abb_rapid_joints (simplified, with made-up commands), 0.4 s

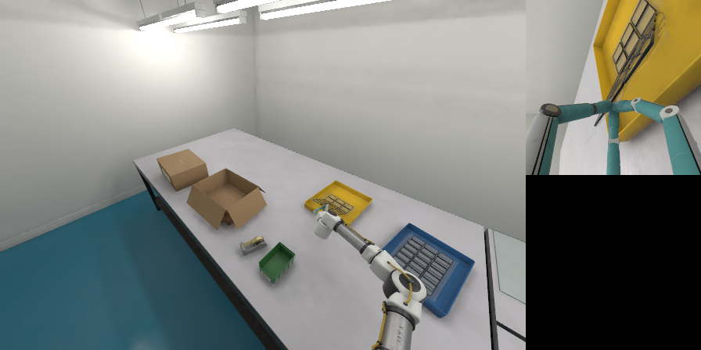R joints -54 88 66 76 -154 51 92, 573 -934 100, 40 -84 -37, 10 44 -89, 0, tips 0 -7 199, 4 2 198, -4 3 199. Torso joints 164. Base. Head -45 35. Camera 266 -74 944, 58 -58 -57, -70 -71 0
MoveAbsJ [-53.9,88.1,66.1,76.2,-154.5,51.2,91.7], v10, fine, tool0;
g_MoveTo 0.0;
Set_thumb [0.0,-6.5,198.5];
Set_index [3.7,2.1,198.3];
Set_middle [-4.2,2.8,198.6];
Set_torso [163.9];
Set_base [0.0,0.0,0.0];
Set_head [-44.8,34.6];

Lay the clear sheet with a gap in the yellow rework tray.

MoveAbsJ [-50.5,93.9,53.6,57.8,-144.6,36.2,89.8], v200, fine, tool0;
g_MoveTo 9.0;
Set_thumb [0.0,6.5,193.6];
Set_index [-11.0,-6.8,191.4];
Set_middle [11.7,-6.8,191.0];
Set_torso [164.8];
Set_base [0.2,0.0,0.0];
